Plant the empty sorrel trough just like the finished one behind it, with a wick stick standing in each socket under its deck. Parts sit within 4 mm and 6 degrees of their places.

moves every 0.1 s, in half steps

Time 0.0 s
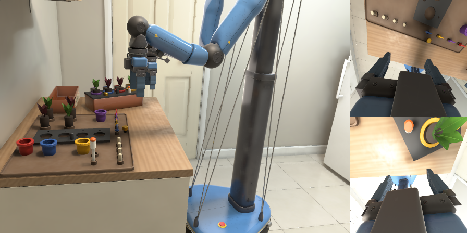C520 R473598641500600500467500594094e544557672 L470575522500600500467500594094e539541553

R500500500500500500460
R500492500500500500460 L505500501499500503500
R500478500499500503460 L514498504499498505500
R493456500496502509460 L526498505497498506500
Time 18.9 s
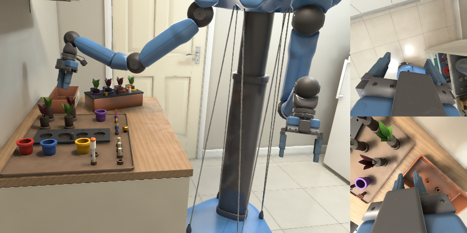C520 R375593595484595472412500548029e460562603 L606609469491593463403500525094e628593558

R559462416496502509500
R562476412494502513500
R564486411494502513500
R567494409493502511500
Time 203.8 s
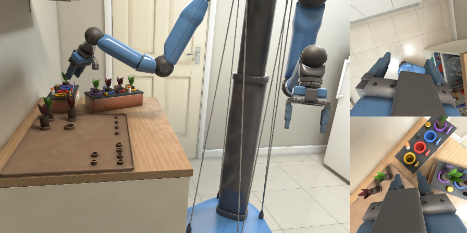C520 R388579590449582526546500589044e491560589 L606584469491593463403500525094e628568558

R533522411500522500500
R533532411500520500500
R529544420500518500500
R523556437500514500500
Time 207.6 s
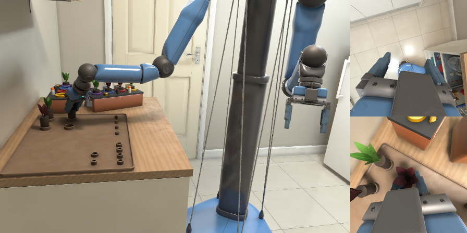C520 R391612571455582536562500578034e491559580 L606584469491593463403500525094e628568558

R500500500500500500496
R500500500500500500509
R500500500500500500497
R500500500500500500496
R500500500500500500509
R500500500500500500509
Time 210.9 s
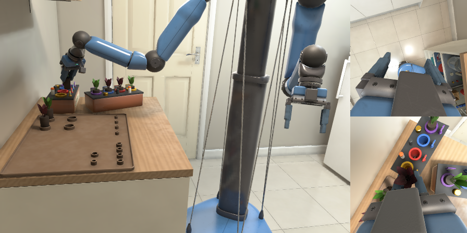C520 R378584599455582536562500578031e480555590 L606584469491593463403500525094e628568558

R458488597
R458498597
R458506597
R460512593500500500500
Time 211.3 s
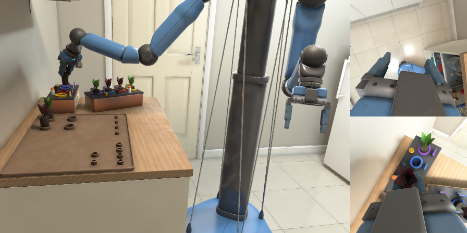C520 R367583623456582536562500578031e472549598 L606584469491593464403500525094e628568558

R469520577
R475526556
R486524531
R494520513
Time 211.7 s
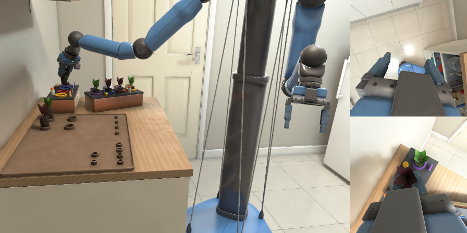C520 R361588636456582536563500578031e466544604 L606584469491593463403500525094e628568558

hold
hold
R502500499
hold
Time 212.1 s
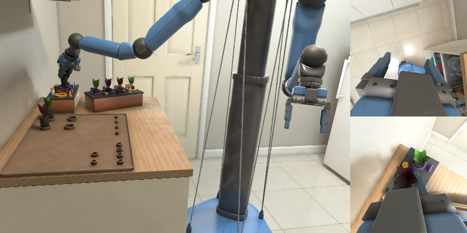C520 R361589637456582536562500578031e466544604 L606584469491593463403500525094e628568558

hold
hold
R502504499
R502510499
R502524499
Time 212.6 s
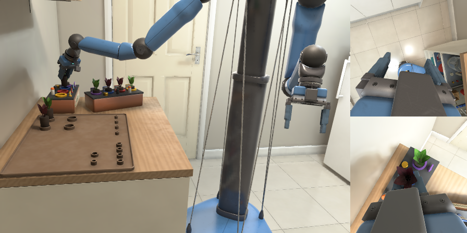C520 R361590637456582536563500578031e466544604 L606584469491593463403500525094e628568558

R500534500
R500534500
R500528500
R500524500
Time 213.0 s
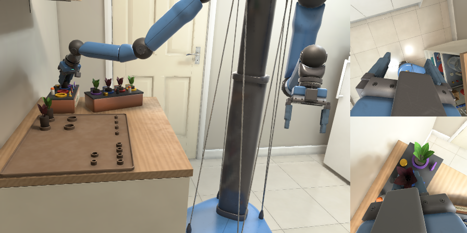C520 R361597637456582536563500578031e466544604 L606584469491593463403500525094e628568558

R500520500
R502512499
R502506499
R500504500
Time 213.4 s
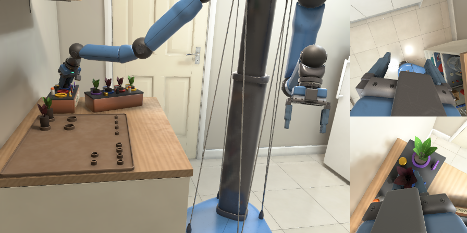C520 R361601636456582536562500578031e466543604 L606584469491593463403500525094e628568558

hold
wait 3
R500498500500500500514
hold
hold
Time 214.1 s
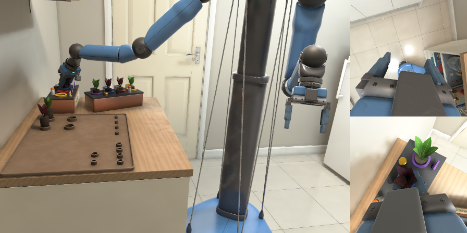C520 R361601637456582536562500578031e466543604 L606584469491593463403500525094e628568558

hold
hold
hold
R505492497
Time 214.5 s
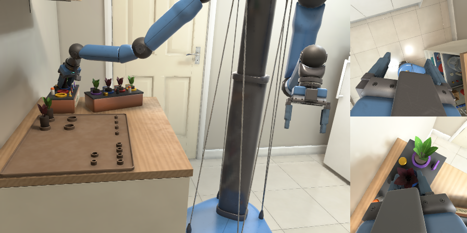C520 R361601637456582536562500578045e466543604 L606584469491593463403500525094e628568558

R512476493
R519458484
R526440478
R527436470500496500500
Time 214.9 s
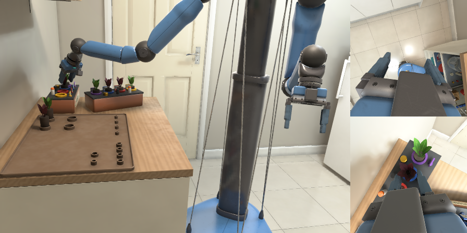C520 R365593633455582536562500578045e470548602 L606584469491593463403500525094e628568558

R515442463500492500500
R507452445500486500500
R505464423500478500500
R508474407500474500500
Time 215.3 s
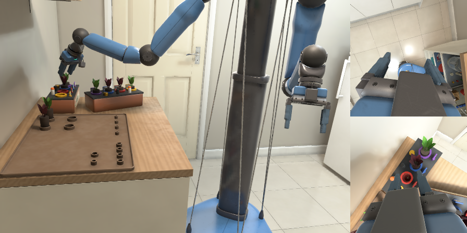C520 R368582621451582530553500585045e474551598 L606584469491593463403500525094e628568558

R508480400500472500500
R510488399500470500500
R510498399500468500500
R510508399500468500500
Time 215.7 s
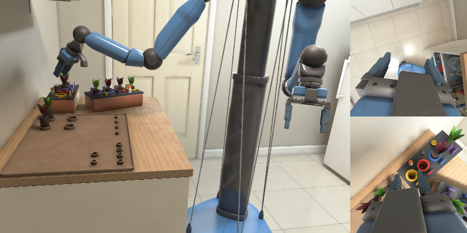C520 R370579599446582519533500595045e478554592 L606584469491593464403500525094e628568558

R508516400500468500500
R509526402499468498500
R510532403500470500500
R509542413498474501500
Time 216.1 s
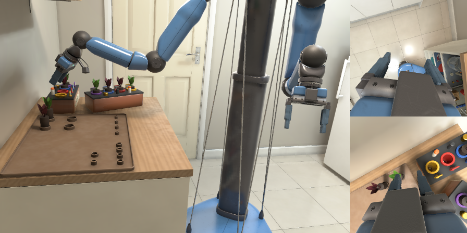C520 R372584577443582506510499600045e482556587 L606584469491593463403500525094e628568558

R508552430498480501500
R506556455500486500500
R504556479500492500500
R501546495
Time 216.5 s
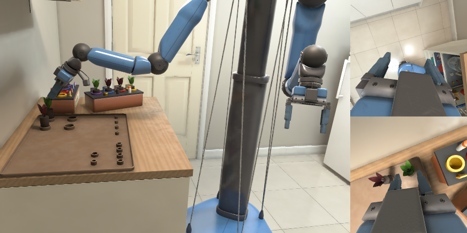C520 R374595566443582500499499600045e485557585 L606584469491593464403500525094e628568558

R500532500500498500500
R501516502
hold
hold
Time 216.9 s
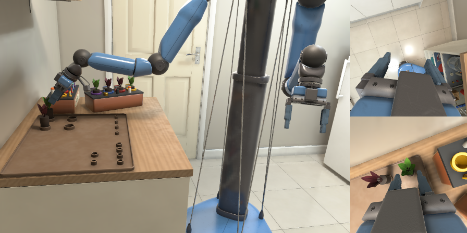C520 R374601566443582499497500600045e485557585 L606584469491593463403500525094e628568558

R500500500
hold
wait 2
R493512500
R486528499
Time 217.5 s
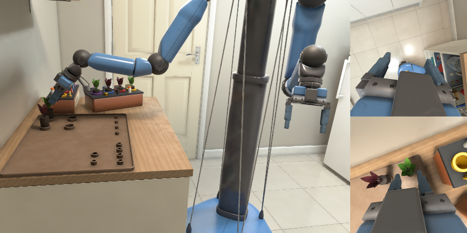C520 R373602566443582499497500600045e485557585 L606584469491593463403500525094e628568558

R478540502497500499500
R472546500
R478538502
R487524501
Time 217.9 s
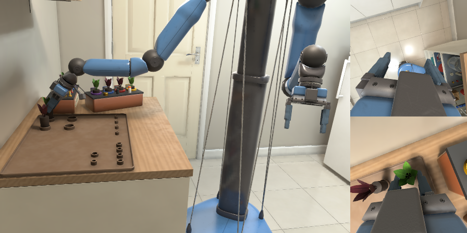C520 R368611566443582498497501600045e479553584 L606584469491593463403500525094e628568558

R496510500
hold
hold
hold
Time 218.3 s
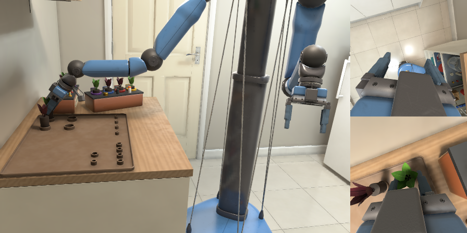C520 R367612566443582498497501600045e478553584 L606584469491593463403500525094e628568558

hold
R500500500500500500497
R500500500500500500496
hold
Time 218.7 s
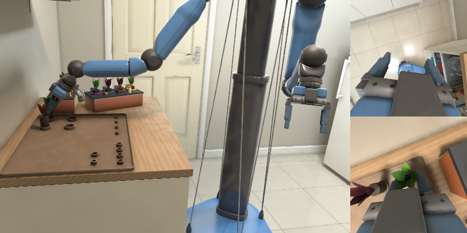C520 R367613566443582498497501600041e478553584 L606584469491593463403500525094e628568558

R500498500500500500497
hold
R500500500500500500497
hold
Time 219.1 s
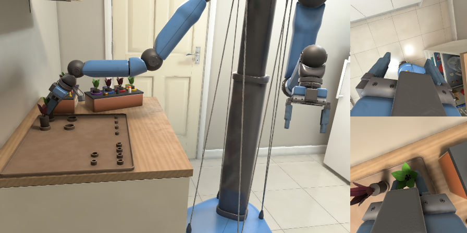C520 R367612566443582498497501600035e478553584 L606584469491593463403500525094e628568558

R500500500500500500497
hold
hold
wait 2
R500500500500500500497
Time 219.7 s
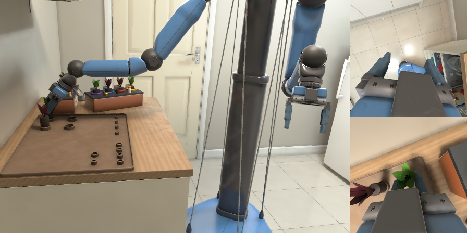C520 R367613566443582498497501600032e478553584 L606584469491593463403500525094e628568558

R500500500500500500496
R500500500500500500509
R500500500500500500497
R500500500500500500496
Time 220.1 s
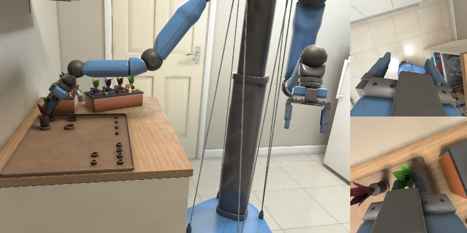C520 R367613566443582498497501600031e478553584 L606584469491593463403500525094e628568558

R500500500500500500509
hold
R500500500500500500497
hold
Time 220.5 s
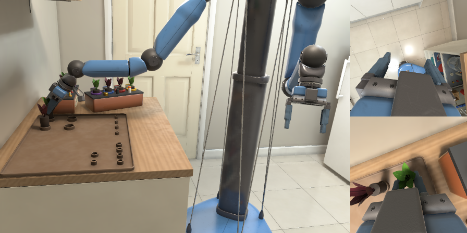C520 R367613566443582498497501600030e478553584 L606584469491593463403500525094e628568558

hold
R500500500500500500509
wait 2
R500500500500500500497
R501500502500500500496
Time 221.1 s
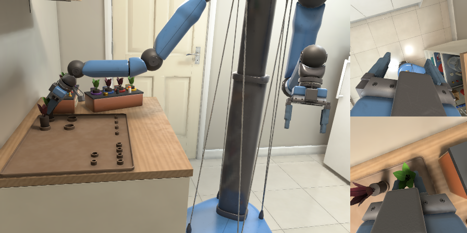C520 R367613566443582498497500600029e478553584 L606584469491593463403500525094e628568558

R501500502500500500509
hold
hold
R500500500500500500497
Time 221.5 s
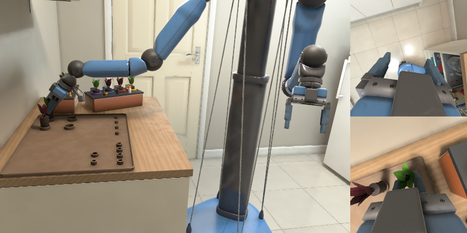C520 R368613566443582498497500600028e478553584 L606584469491593463403500525094e628568558

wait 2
R500498500500500500509
hold
R500500500500500500497
R500500500500500500496
R500498500500500500509
hold
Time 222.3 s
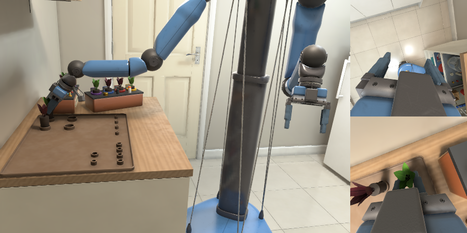C520 R368613566443582498497500600027e478553584 L606584469491593463403500525094e628568558

hold
R500494500
R500488500
R500482500
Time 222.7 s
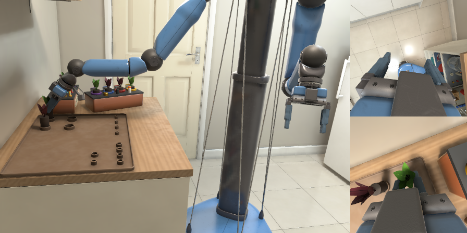C520 R367611566443582498497500600028e478553584 L606584469491593463403500525094e628568558

R501474502
R501456509
R501442521
R499436542
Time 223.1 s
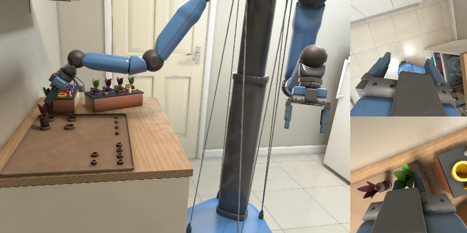C520 R367601569443582498497501600028e479554585 L606584469491593464403500525094e628568558

R499436566
R502446582
R502458590
R500466591
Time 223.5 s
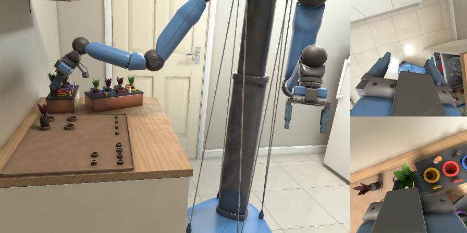C520 R367590587443582498497501600028e480555592 L606584469491593463403500525094e628568558

R500472586
R500486574
R500500558
R500510535
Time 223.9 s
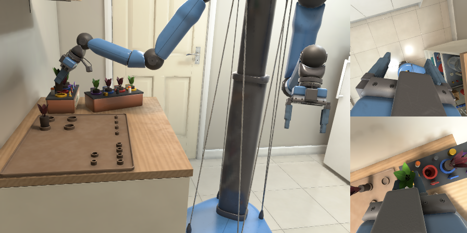C520 R367588602443582498497501600028e479554598 L606584469491593463403500525094e628568558

R502514515
R500510504
R500504500501500502500
hold
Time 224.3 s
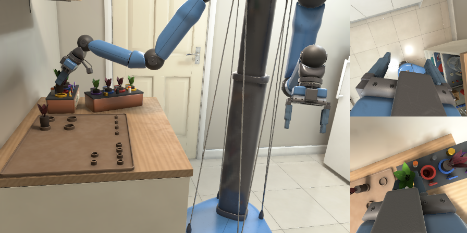C520 R367590603442582498497500600028e480555599 L606584469491593463403500525094e628568558

hold
hold
R503502501
R504510502
R503524501
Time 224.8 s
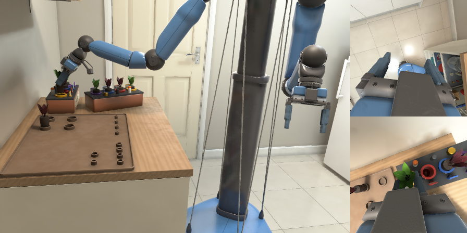C520 R368591603442582498497500600028e480555599 L606584469491593463403500525094e628568558

R502532499
R502534499
R500530500
R500526500
